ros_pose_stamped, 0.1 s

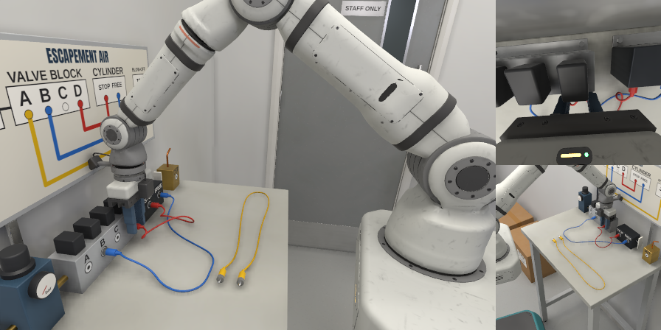R 655 74 46, -1 0 -100, 23 -97 0, 28. Base. Camera 220 510 418, 33 -88 -36, -93 -36 4
pose: {position: {x: 0.6550, y: 0.0743, z: 0.0460}, orientation: {x: -0.993, y: -0.118, z: 0.004, w: 0.001}}
gripper: {position: 0.0285}
base: {forward: 0.0000, left: 0.0000, turn_left: 0.000}

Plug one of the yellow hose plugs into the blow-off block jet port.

pose: {position: {x: 0.6496, y: 0.0736, z: 0.0621}, orientation: {x: -0.992, y: -0.123, z: 0.002, w: 0.000}}
base: {forward: 0.0001, left: 0.0000, turn_left: 0.000}
